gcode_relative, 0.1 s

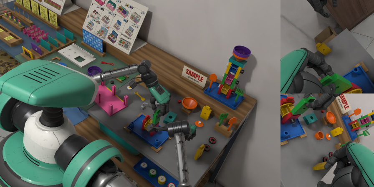R 440 -312 193, 10 -24 -97, 91 42 -1, 14, tips 15 26 124, 15 68 126, 6 43 74, -9 40 66, -21 39 59. L 535 -125 163, 2 -5 -100, -2 100 -5, 9, tips 16 -35 124, 24 -58 125, 6 -58 125, -10 -42 56, -22 -42 51. Base. Camera -253 -555 1079, 61 42 -67, 64 -76 10

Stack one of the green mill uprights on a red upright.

T1 G91 G1 X0.0 Y0.0 Z0.0 A0.0 B0.0 C0.0 S14.6
T2 G91 G1 X0.0 Y0.0 Z-1.8 A0.0 B0.0 C0.0 S0.0
